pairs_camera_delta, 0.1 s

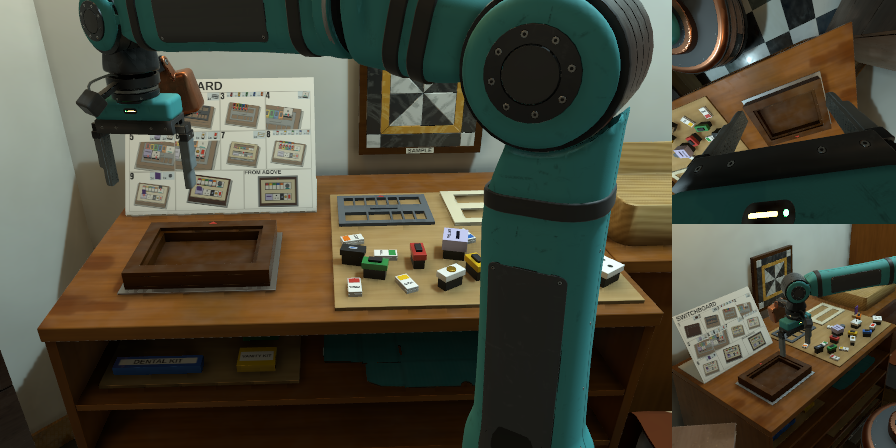R -274 -68 818, 1 89 45, -99 -4 11, 110. Camera 1318, -1 -89 -46

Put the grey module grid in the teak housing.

position x=+0 y=+0 z=+1 grip=-40
